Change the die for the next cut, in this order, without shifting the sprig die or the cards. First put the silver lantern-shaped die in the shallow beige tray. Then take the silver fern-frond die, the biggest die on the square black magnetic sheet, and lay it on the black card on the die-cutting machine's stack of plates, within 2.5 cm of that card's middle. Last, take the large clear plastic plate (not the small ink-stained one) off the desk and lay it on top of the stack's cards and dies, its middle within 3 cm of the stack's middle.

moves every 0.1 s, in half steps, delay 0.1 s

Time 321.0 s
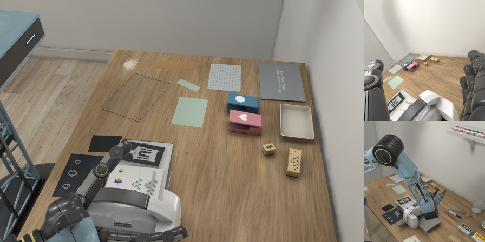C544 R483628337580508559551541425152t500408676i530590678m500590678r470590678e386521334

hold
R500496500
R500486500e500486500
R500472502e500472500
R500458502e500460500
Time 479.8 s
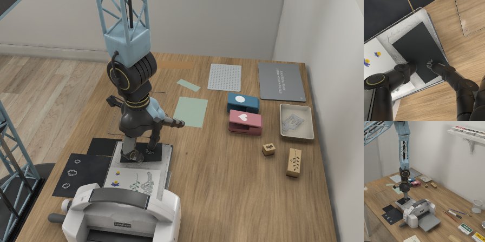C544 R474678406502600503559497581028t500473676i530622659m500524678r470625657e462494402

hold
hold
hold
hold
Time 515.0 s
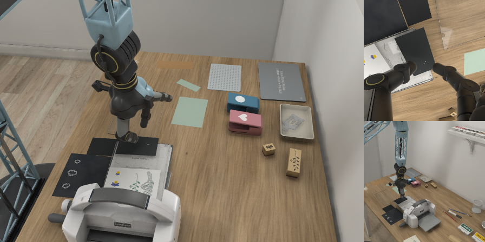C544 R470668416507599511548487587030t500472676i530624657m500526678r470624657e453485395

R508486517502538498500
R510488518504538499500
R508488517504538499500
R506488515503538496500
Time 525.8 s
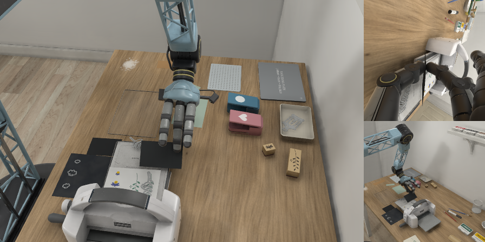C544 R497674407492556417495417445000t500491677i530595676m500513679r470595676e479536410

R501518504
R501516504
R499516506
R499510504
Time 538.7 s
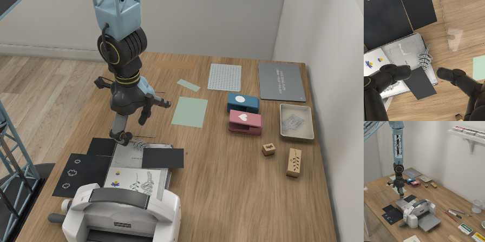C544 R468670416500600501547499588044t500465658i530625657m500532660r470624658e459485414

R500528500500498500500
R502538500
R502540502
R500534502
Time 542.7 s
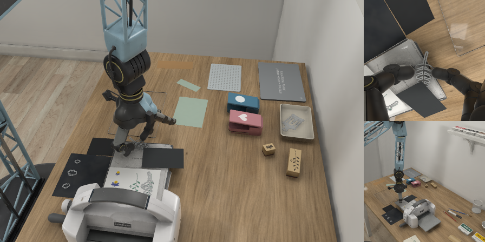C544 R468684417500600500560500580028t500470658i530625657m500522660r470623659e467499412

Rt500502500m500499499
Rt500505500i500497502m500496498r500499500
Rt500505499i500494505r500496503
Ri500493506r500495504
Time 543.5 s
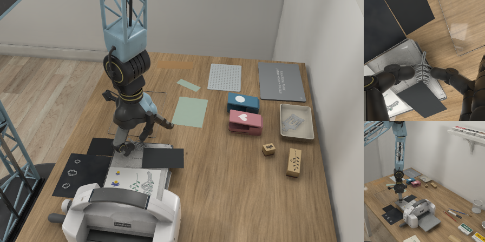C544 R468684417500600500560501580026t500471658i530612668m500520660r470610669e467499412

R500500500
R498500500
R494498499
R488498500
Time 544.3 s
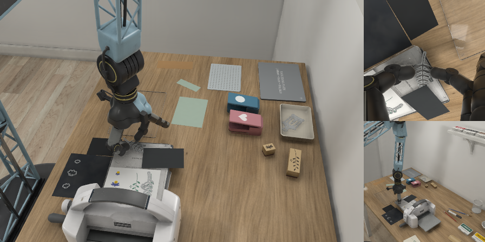C544 R464683416500600500560500580026t500471658i530609669m500521661r470614666e466499409

R474500500
R476498501
R480498499
R486496498
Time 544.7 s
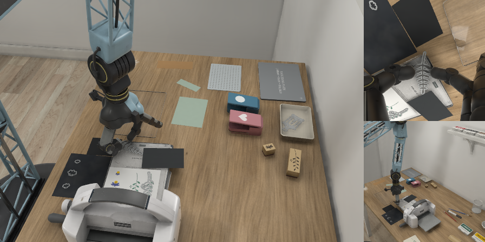C544 R458683416500600500560500580026t500471658i530609669m500521661r470614666e465499406

R492492499
R498492502
hold
R500498500
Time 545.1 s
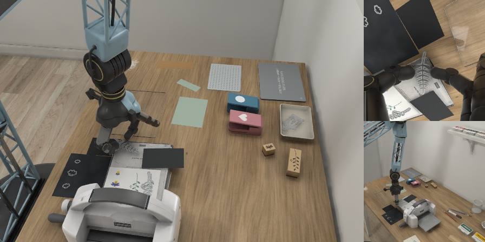C544 R457682416500600500560500580026t500471658i530609669m500521661r470614666e465498405

hold
hold
R502498498500496500500
R508494497500492500500
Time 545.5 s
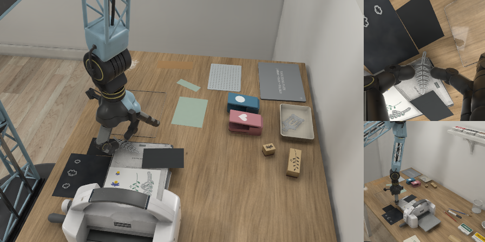C544 R457682416500600500560500580026t500471658i530609669m500521661r470614666e465498405

R515490494500488500500
R521490491500484500500
R526494488500480500500
R529498484500478500500
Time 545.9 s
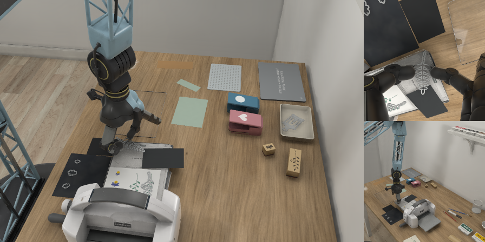C544 R461680415500600500551500586026t500471658i530609669m500521661r470614666e464496407

R527500484500478500500
R529500484500478498500
R529500484500478498500
R529500482500480500500
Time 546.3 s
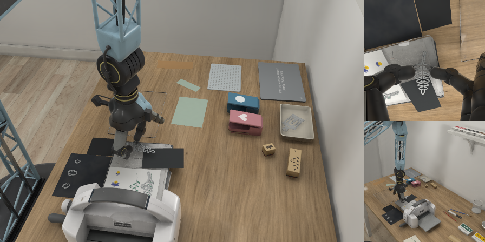C544 R466680411500600500537500593026t500471658i530609669m500521661r470614666e464495409

R529500482500480500500
R529500484500478500500
R529500484500478500500
R529500484500478500500
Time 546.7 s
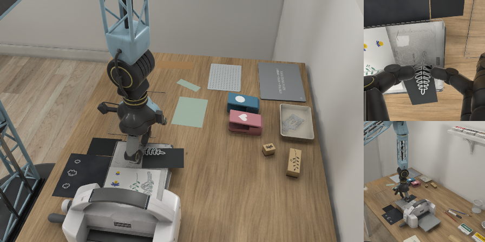C544 R473680408500600500521500598026t500471658i530609669m500521661r470614666e464495409

R529500484500478498500
R529500484500480498500
R524504487500484500500
R517510492500490500500
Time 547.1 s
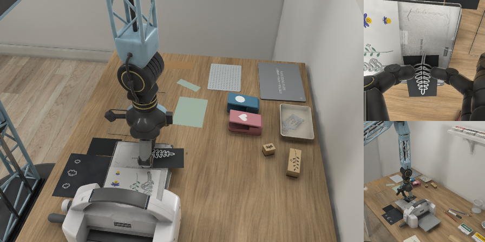C544 R479680404500600500506500600026t500471658i530609669m500521661r470614666e464496407

R513514496
R510516497500498500500
R506512499
hold
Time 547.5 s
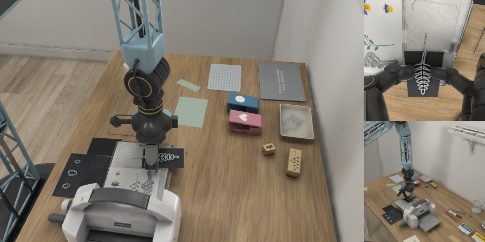C544 R481683404500600500502500600026t500471658i530609669m500521661r470614666e466499407

hold
hold
Ri500505496
Rt500503499m500496498r500501499
Rt500500499m500503499r500505496
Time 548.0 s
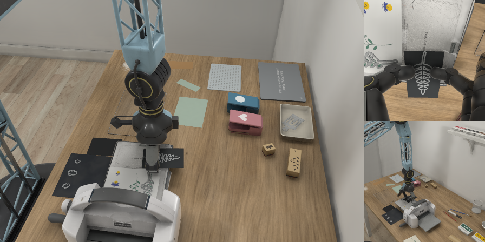C544 R481683404500600500502500600026t500471658i530609669m500521661r470614666e466500407

Rt500496501i500512491m500509500r500509492
Rt500495501m500510500r500510491
Rt500494501m500508500r500509492
Ri500505496r500507494
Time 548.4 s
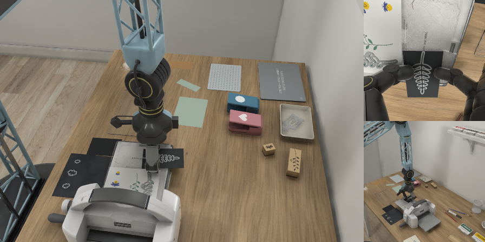C544 R481683404500600500502500600037t500469658i530619663m500529660r470617663e466500407

Rt500496500i500505495r500507494
hold
Rt500499500i500504496
Ri500503497
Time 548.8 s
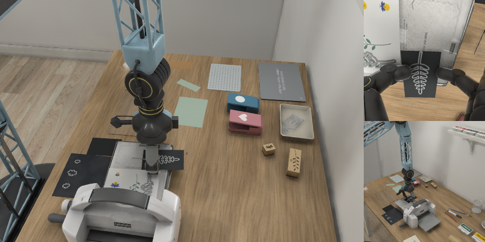C544 R481683404500600500502500600043t500465658i530620661m500531660r470624658e466500407

Rt500501500m500495498r500499501
Rt500505499i500499500m500489496r500495504
Rt500502500i500501499m500500501r500496504
Rt500502500i500506494m500502502r500502498
Rt500503500i500506495
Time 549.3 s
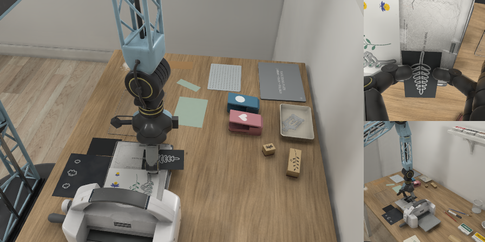C544 R481683404500600500502500600034t500467658i530616664m500525658r470621660e466500407

hold
Rt500503500i500505496
R500502500i500505496
Ri500504496
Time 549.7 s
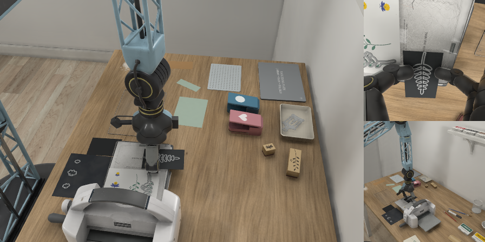C544 R481683404500600500502500600035t500470658i530620661m500528660r470625657e466500407

R500500500
Ri500503497
Ri500503497
hold
hold
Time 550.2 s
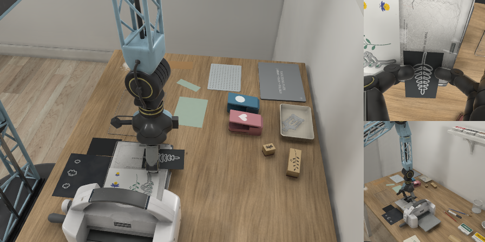C544 R481683404500600500502500600035t500471658i530620661m500528660r470625657e466500407

Ri500503497
Rt500499500
Ri500503497
Ri500503497
R500502502i500503497
R497502504i500506494
R493500505500502500500
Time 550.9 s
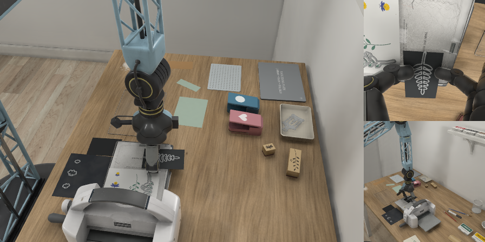C544 R481683404500600500502500600035t500470658i530618663m500528660r470625657e466500407

R491500507500504500500
R487502508500506500500
R483502508500508500500
R477502509500508500500
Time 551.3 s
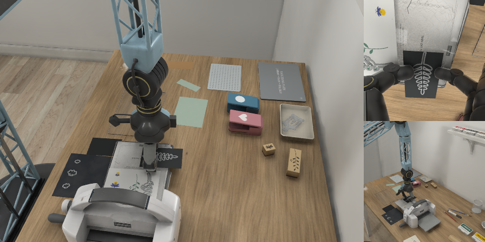C544 R480683405500600500505500600035t500470658i530619662m500528660r470625657e466500408

R475502509500508500500
R475500509500508500500m500500501
R473502508500510500500
R473502508500510500500
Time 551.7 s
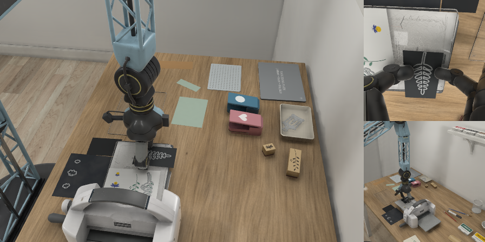C544 R475683407500600500511500599035t500470658i530619662m500528660r470625657e466499408

R473502508500510500500
R475502507500508500500
R477500505500508500500
R479500505500508502500m500501501
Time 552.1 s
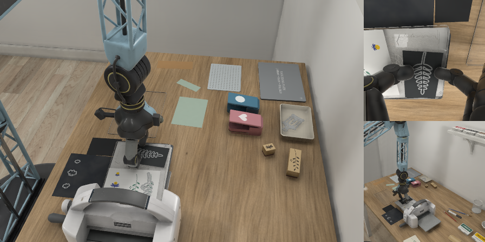C544 R469683408501600500518500598035t500470658i530619662m500528660r470625657e466499407

R481502503500506500500
R485502504500504500500
R488500502
hold
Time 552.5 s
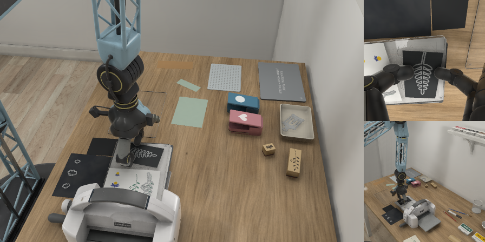C544 R466683409501600500523500597035t500470658i530619662m500528660r470625657e465499407

R498502502500502500500
hold
hold
R500500500
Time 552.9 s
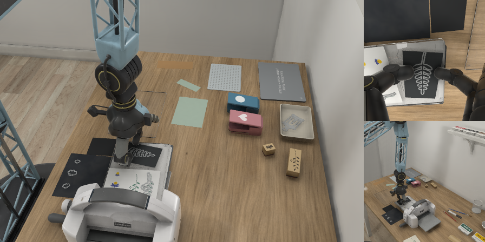C544 R465683409501600500524500597035t500470658i530619662m500528660r470625657e465499406

R500498500502500500500m500502501
R500498498504500499500
R500498498508498497500
R500496498512498498500t500502500m500498500
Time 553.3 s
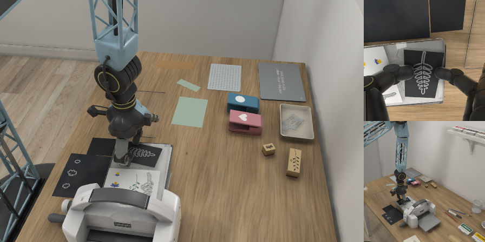C544 R465683409501600502524498597036t500470658i530619662m500529661r470625657e465499404

Rt500502499i500505495m500496498r500499501
R499498496t500501500i500506495m500498499r500499500
R499500496r500500499
R499500496t500503499i500503497m500494498r500498502
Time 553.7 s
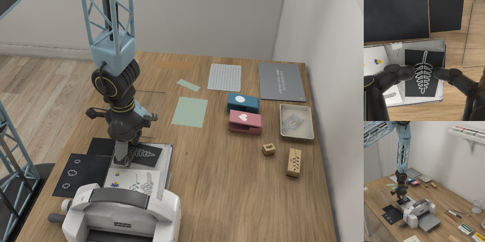C544 R465683409502600506523494597032t500471658i530621661m500526660r470623658e462499395

R499500494t500501500i500503497m500499500r500501499
R499500496t500504500i500502498m500497501
R499500496t500504500m500497501r500501499
Rt500504500
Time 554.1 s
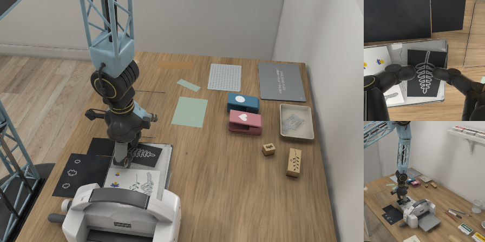C544 R464683408502600506523493597027t500473658i530624657m500524660r470624657e461499394

Rt500501500i500499500m500497499
Rt500505498i500495504m500491496r500496504
R498502500494502501500t500501500i500501500m500500501r500500501
R500502500488502502500t500502499i500501500m500497499r500499501
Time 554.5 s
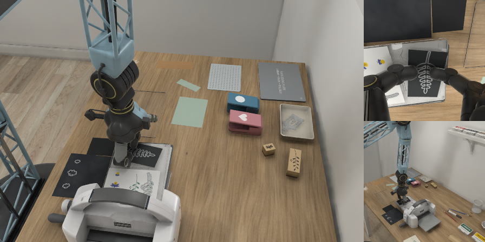C544 R464683407502600506523494597016t500477657i530622659m500517658r470623658e461499394

R502500502490500503500t500500501i500502498m500504502r500501499
Rr500502498
hold
Ri500501499r500504496
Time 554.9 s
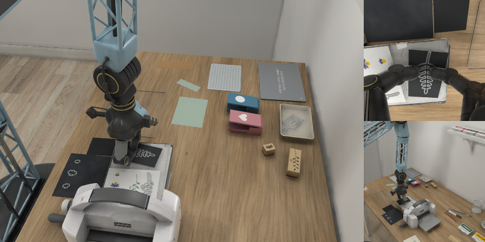C544 R464683407500600501524499597019t500478658i530624657m500520660r470622659e464498403

hold
hold
Rr500504496
hold
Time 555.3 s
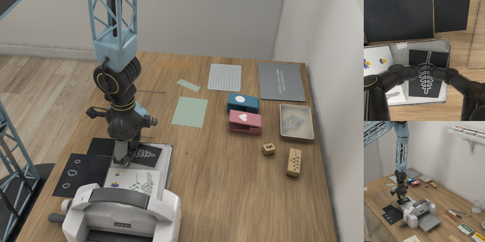C544 R464683407500600501524499597020t500477658i530625657m500520660r470622660e464498403

hold
R500502500
hold
hold
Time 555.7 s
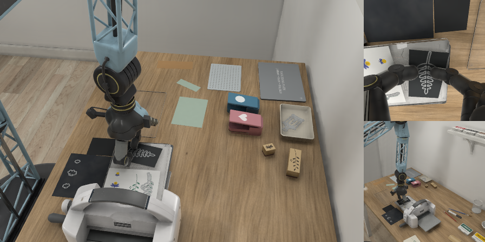C544 R464683407500600501524499597020t500477658i530625657m500520660r470622660e464499403

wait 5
R500502500
hold
hold
hold
R500500500
hold
hold
hold
hold
R500490500t500499500
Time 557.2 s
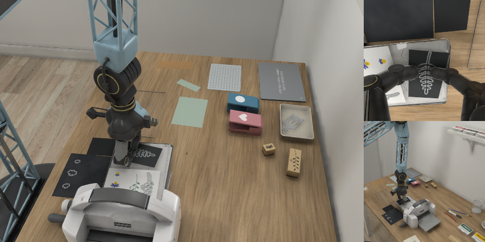C544 R464683407500600501524499597020t500477658i530625657m500520660r470622660e465499403

R503478496500498500500
R514464488500496500500
R525456479500496500500
R527458478500496500500
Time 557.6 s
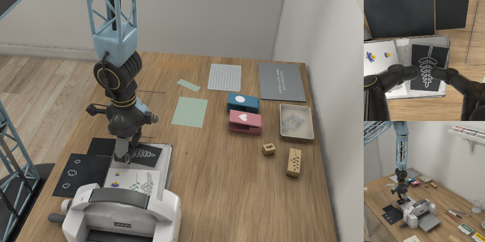C544 R466678406501600501522499598020t500477658i530625657m500520660r470622660e462495404

R521468483500496502500t500501500
R511482492
hold
hold
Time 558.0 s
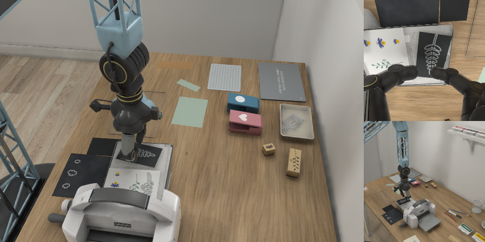C544 R470672403500600501520500598020t500477658i530625657m500520660r470622660e459488405

hold
R500500498498504500500
R503500496498512500500
R505502497500522500500
R505502495500530500500
